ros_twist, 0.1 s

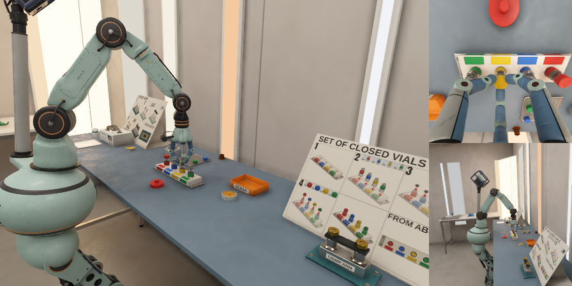R 365 -252 81, 0 0 -100, 59 81 0, 19, tips 0 -17 146, 15 9 146, -16 9 146. Base. Camera -399 -1100 491, 72 63 -28, 66 -75 2

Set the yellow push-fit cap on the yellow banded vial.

twist: {linear: {x: 0.000, y: 0.000, z: -0.012}, angular: {x: 0.00, y: 0.00, z: 0.00}}
gripper: {position: 0.004}
thumb: {thumb_x: 0.000, thumb_y: 0.000, thumb_z: 0.000}
index: {index_x: 0.000, index_y: 0.000, index_z: 0.000}
middle: {middle_x: 0.000, middle_y: 0.000, middle_z: 0.000}
cmd_vel: {linear: {x: 0.000, y: 0.000}, angular: {z: 0.00}}
